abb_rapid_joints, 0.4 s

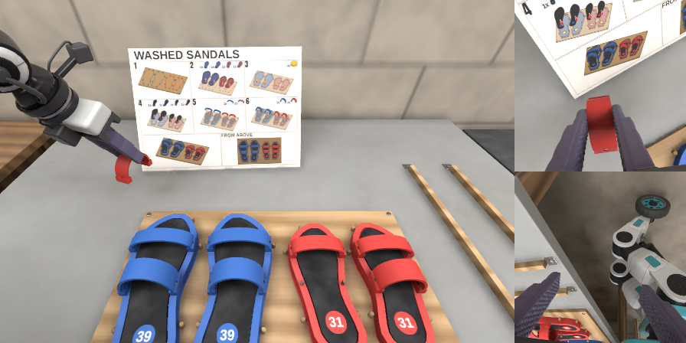R joints 70 114 -77 82 -47 102 -113, 210 -549 103, 7 61 -79, -99 11 0, 103. L joints 120 83 -110 115 -96 72 29, 484 398 114, 46 -4 -89, -8 -100 0, 31. Torso joints 280. Base. Camera 151 22 436, 72 20 -66, 26 -96 0
T_ROB_R: MoveAbsJ [70.1,114.3,-77.1,82.0,-46.8,101.9,-112.9], vmax, fine, tool0;
T_ROB_R: g_MoveTo 103.4;
T_ROB_L: MoveAbsJ [119.5,83.4,-110.2,115.3,-95.9,72.2,28.5], vmax, fine, tool0;
T_ROB_L: g_MoveTo 31.3;
Set_torso [279.6];
Set_base [0.0,0.0,0.0];

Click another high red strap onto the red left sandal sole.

T_ROB_R: MoveAbsJ [70.1,114.3,-77.2,82.0,-46.8,101.9,-113.0], vmax, fine, tool0;
T_ROB_L: MoveAbsJ [120.9,74.3,-109.0,125.3,-90.9,71.7,30.1], vmax, fine, tool0;
T_ROB_L: g_MoveTo 21.6;
Set_base [-0.2,0.0,0.0];
